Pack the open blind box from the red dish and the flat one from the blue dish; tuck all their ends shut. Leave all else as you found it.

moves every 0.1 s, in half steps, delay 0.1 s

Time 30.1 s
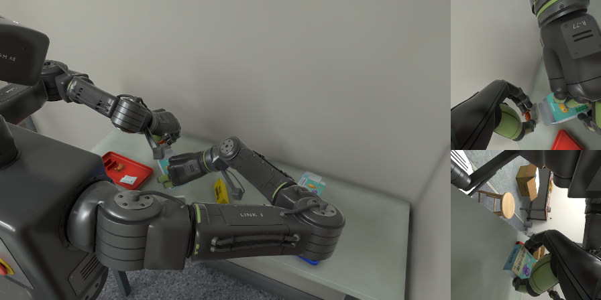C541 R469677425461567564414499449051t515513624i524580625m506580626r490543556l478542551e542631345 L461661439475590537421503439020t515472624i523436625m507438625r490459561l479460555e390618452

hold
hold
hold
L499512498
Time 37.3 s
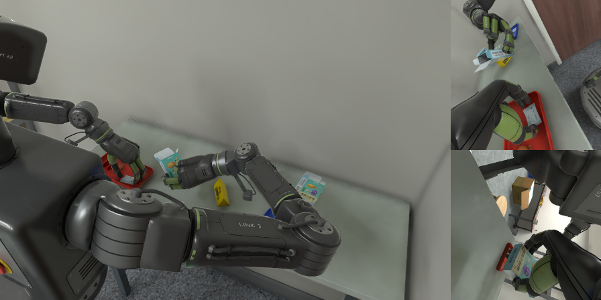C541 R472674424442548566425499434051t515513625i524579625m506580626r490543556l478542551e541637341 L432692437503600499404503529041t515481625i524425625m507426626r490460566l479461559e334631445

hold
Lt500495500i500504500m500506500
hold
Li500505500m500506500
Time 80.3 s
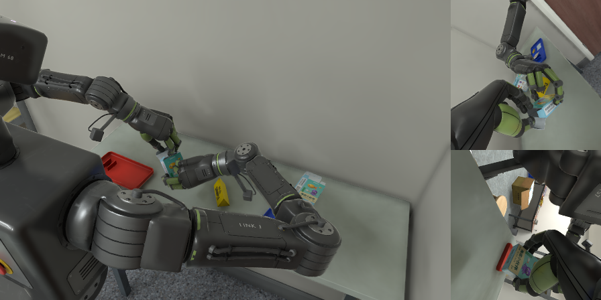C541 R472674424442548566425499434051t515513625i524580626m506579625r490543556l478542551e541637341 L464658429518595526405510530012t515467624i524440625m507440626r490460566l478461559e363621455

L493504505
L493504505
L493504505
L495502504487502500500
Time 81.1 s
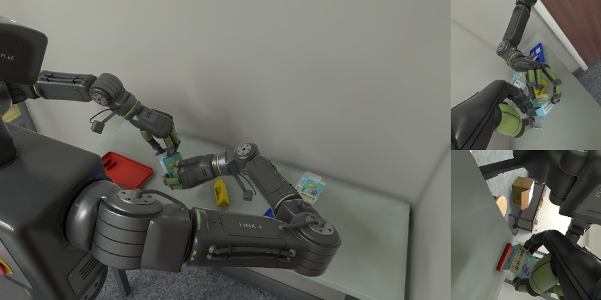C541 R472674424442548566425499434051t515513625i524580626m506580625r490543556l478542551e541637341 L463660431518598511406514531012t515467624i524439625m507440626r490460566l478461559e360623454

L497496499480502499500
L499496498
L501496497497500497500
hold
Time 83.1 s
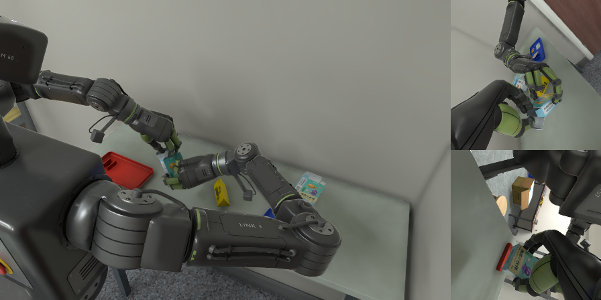C541 R472674424442548566425499434051t515513625i524580626m506580625r490543556l478542551e541637341 L464660430518595526405510531012t515467624i524440625m507440626r490460566l478461559e363622455

L493502505498500501500
L494504506485500501500
L496502506473502501500
L498498505473504501500
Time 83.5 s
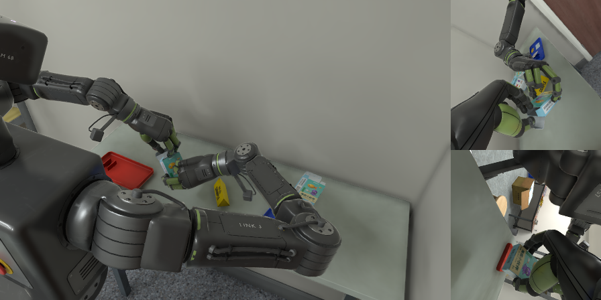C541 R472674424442548566425499434051t515513625i524580625m506580626r490543556l478542551e541637341 L463661431518596522405511531012t515467624i524439625m507440626r490460566l478461559e361623454

L497496503477502500500e491500499
L498496501478502499500i499501500
L500496500481502500500
L499498498489502500500
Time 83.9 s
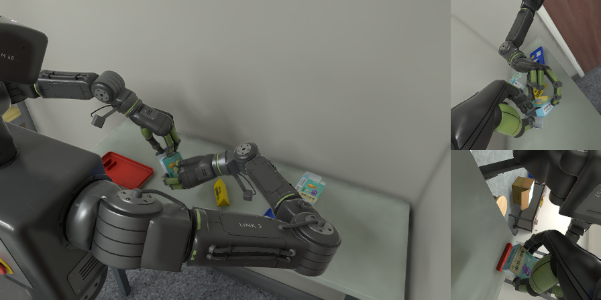C541 R472674424442548566425499434051t515514625i524580626m506580626r490543556l478542551e541637341 L463660431518598502406516530012t515467624i524439625m507440626r490460566l478461559e359623454

L501498496497500497500
hold
hold
Li501500500
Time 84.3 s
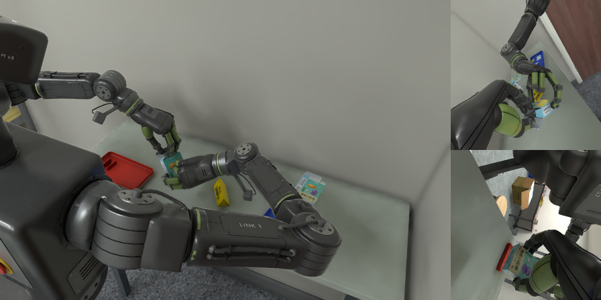C541 R472674424442548566425499434051t515513625i524580626m506580625r490543556l478542551e541637341 L464660430519598497406518530012t515467624i523440625m507440626r490460566l478461559e358624454

hold
L497494499502500499500
L498484501506498494500i500499500
L497474503511494490500t500505500i500494500m499495499
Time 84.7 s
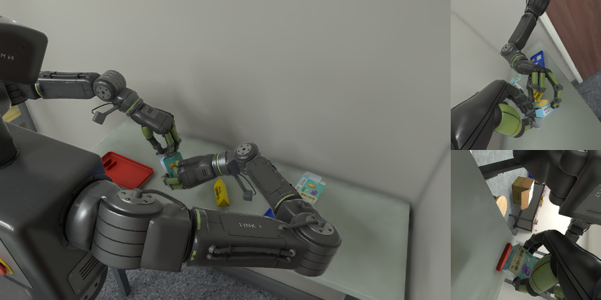C541 R472674424442548566425499434051t515513625i524580626m506580625r490543556l478542551e541637341 L464660430519598498406518530012t515467624i524440625m507440626r490460566l478461559e358624454

L488476513510494492500
L478488523i500496500
L478506523
L481520518
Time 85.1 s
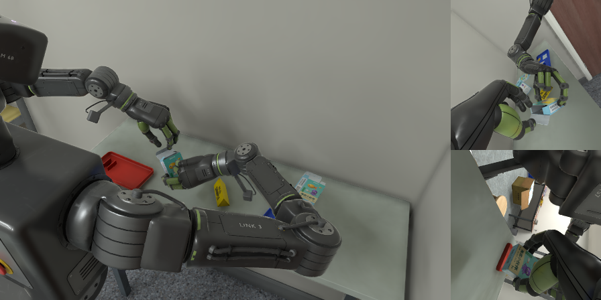C541 R472674423442548566425499434051t515513625i524580626m506580625r490543556l478542551e541637341 L462656434524597504406522528021t515471624i524435625m506435625r490460566l478461559e354623454

L492526507
L501524496t500495500i500505500m500504500
L502516489
L502506487m500504500
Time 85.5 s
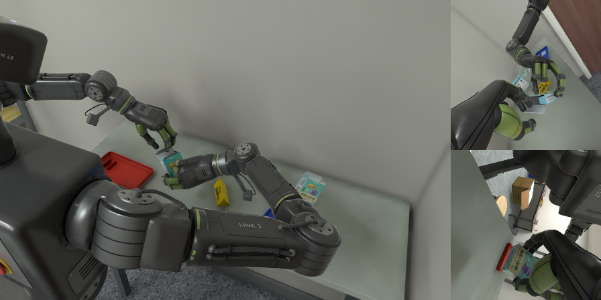C541 R472674424442548566425499434051t515513625i524580626m506580625r490543556l478542551e541637341 L460661436524597504406522528020t515471624i524436625m506435625r490460566l478461559e352626453

L500500489t500492498i499504499m500503499
L502498493t499500500i500501500m501500500
L504494492t500501500m500500501
L507490491t500503501m500500501
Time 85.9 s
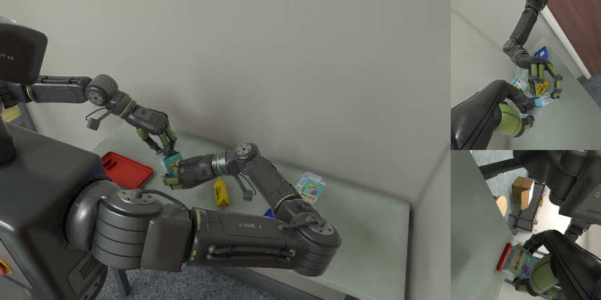C541 R472674424442548566425499434051t515513625i524580626m506580625r490543556l478542551e541637341 L461662434524597504406522528009t515464624i523441625m506440624r490460566l478461559e353626453

L507486489i500499500
L507486489t501501500
L505488490
L503490490t501499500
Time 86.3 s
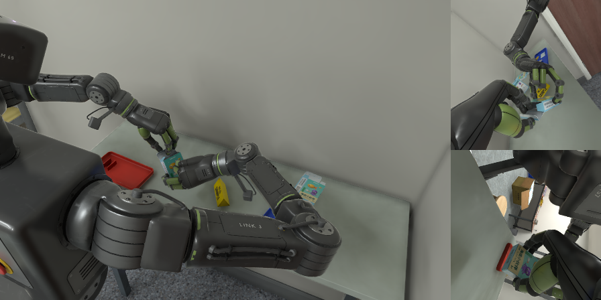C541 R472674424442548566425499434051t515513625i524580626m506580625r490543556l478542551e541637341 L463660432524597504406522528014t514468625i524440625m506439625r490460566l478461559e355625453

hold
Lt501498500
hold
Lt502498500
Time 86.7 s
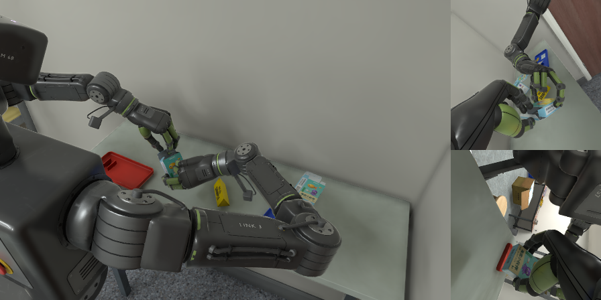C541 R472674424442548566425499434051t515513625i524580626m506580625r490543556l478542551e541637341 L463659431524597504406522528013t514468625i524440625m506439625r490460566l478461559e356625453

hold
hold
hold
Lt501499499
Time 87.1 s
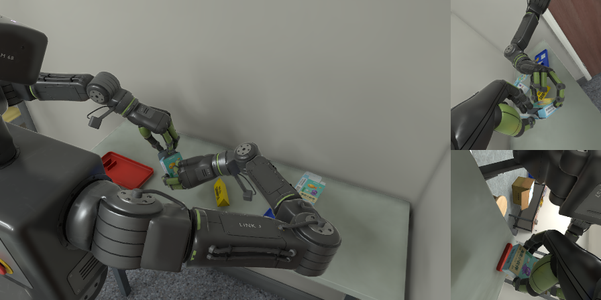C541 R472674424442548566425499434051t515513625i524580626m506580625r490543556l478542551e541637341 L463659431524597504406522528012t515467625i524440625m506439626r490460566l478461559e356625453

hold
Lm501501499
Rt502518497m501492498 L502500493507500502500
L508502487518498502500e521488505
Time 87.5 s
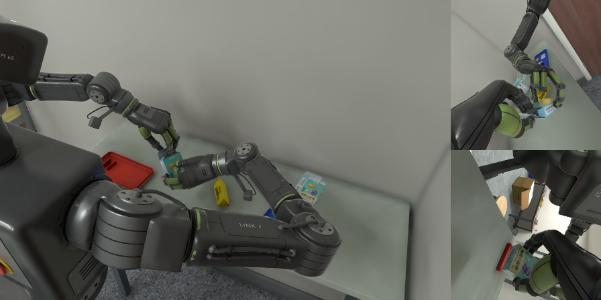C541 R472674424442548566425499434051t515513625i524580626m506580625r490543556l478542551e541637341 L463659431524597504406522528011t515466624i524440625m506439625r490460566l478461559e356625453

L511502483515498505500e532482506
L510502486507500512500t500501500
L509504488509502518500t500501501m499500501
L507508489515502518500
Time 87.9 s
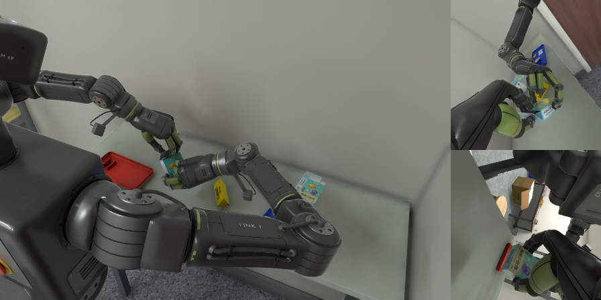C541 R472674424442548566425499434051t516513624i524580626m507580625r490543556l478542551e541637341 L465660429518597513405514529011t516466624i524440625m507440625r490460566l478461559e362622455

L505504492516500515500t500499500i500501500m499500500
L501498496509500512500t500494498i499503499m500502499r500499499l501500499
L497492499r500500497l501500497
L497484499499500496500t500496499
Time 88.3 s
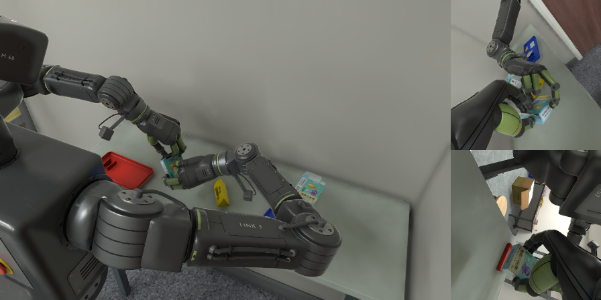C541 R472674424442548566425499434051t516513624i524580626m507580625r490543556l478542551e541637341 L466661427507597522405500530010t515466624i524441625m506440625r490460566l478461559e370618455

L494480502500500487500r500500497
L489480506500500487500t500499500r500500497l500499498
L486484507504498488500t501500500r500499498
L486488509508498487500i501499501
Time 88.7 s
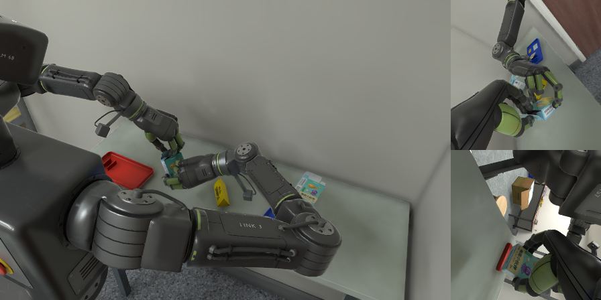C541 R472674424442548566425499434051t516513624i524580626m507579625r490543556l478542551e541637341 L465658428512597522405505530007t515463624i523442624m506441625r490460562l479461556e367618455

L489498506507500491500t500501500r500499500l500500501
L496506501m500499500r500500501
L499508498i500499500r500500502
L499508498m500499501l501501501
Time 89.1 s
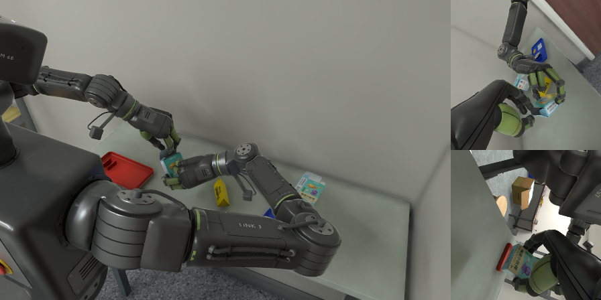C541 R472674424442548566425499434051t516513624i524580626m507579625r490543556l478542551e541637341 L464657430518595526405510530008t515464624i524441625m506442624r490459561l478460556e363619455

L497506499t500501501r500500502l501501501
L494504502l500500501
L493504505t500502500i500499500m500499500r500501503l500501502
L493504505t500501500r500500502l500500502
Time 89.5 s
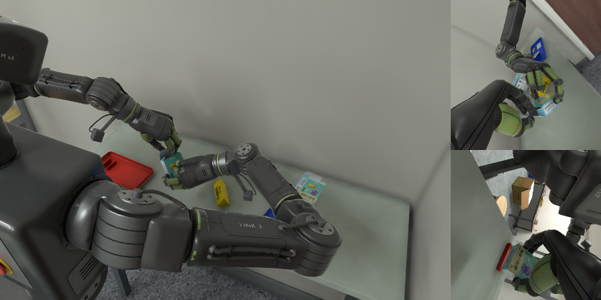C541 R472674424442548566425499434051t516513624i524580626m507579625r490543556l478542551e541637341 L464659430518595526405510530010t515465624i524441625m506441625r490460564l479461557e362620455

L493502505490500502500t500501500r500500502
L494500506475502503500l500500501
L496498508470502500500
L499498504475502501500
